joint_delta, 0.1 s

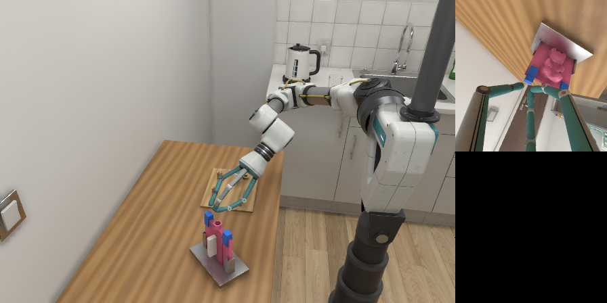R joints 62 53 -71 135 -139 56 135, 473 18 189, 59 55 -59, -67 74 3, 11, tips 0 -25 199, 5 2 200, -5 2 200. Torso joints 429. Base. Camera 333 834 894, 11 -85 -52, -99 -13 0

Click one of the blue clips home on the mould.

R573439497438642610496489t500505500i497499499m502500499
